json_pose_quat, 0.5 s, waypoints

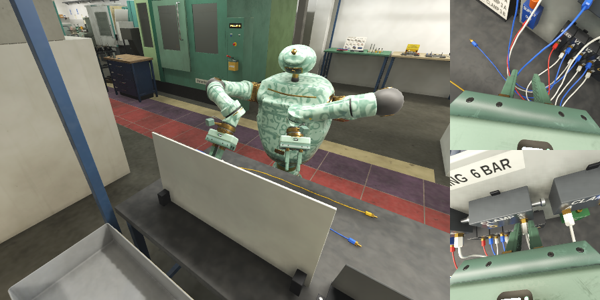R 683 -45 239, 64 1 -76, 0 -100 -1, 15. L 477 187 200, 58 28 -77, 43 -90 0, 31. Base. Camera 1182 398 701, -68 -52 -52, -60 80 -1
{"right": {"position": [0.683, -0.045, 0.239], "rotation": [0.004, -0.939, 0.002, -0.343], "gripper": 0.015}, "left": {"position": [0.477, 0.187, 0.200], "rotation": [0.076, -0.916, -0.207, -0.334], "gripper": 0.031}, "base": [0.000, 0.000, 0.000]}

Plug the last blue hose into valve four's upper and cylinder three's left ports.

{"right": {"position": [0.681, -0.045, 0.239], "rotation": [0.003, -0.939, 0.003, -0.343], "gripper": 0.031}, "left": {"position": [0.477, 0.186, 0.200]}}
